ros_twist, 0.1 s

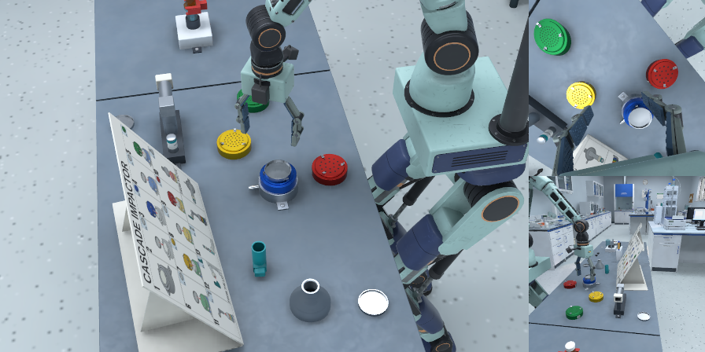R 404 2 902, 0 0 -100, -87 50 0, 104. Base. Camera 552 1171 2068, -7 -66 -74, -99 15 -3

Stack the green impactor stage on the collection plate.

twist: {linear: {x: 0.018, y: -0.232, z: -0.008}, angular: {x: 0.02, y: -0.01, z: 0.04}}
gripper: {position: 0.105}
cmd_vel: {linear: {x: 0.000, y: 0.000}, angular: {z: 0.00}}
